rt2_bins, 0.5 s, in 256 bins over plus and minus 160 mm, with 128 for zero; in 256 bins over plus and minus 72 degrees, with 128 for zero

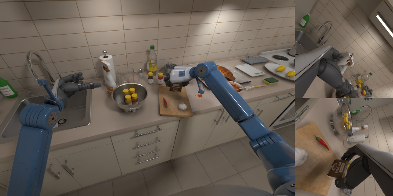R 833 -450 132, 58 -27 -77, 44 90 1, 82, tips 22 13 177, 34 116 178, 9 117 178, -14 61 80, -31 59 73. L 772 92 305, 54 -83 -17, -83 -56 7, 136, tips 21 15 175, 30 -148 177, 6 -149 178, -18 -150 173, -40 -147 146. Camera 139 -28 673, 73 -22 -65, -29 -96 0

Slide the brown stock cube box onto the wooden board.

0 127 125 95 128 128 128 129 128 128 128 128 128 128 128 128 128 128 128 128 128 128 128 128 128 128 128 128 128 0 128 128 128 128 128 128 128 128 128 128 128 128 128 128 128
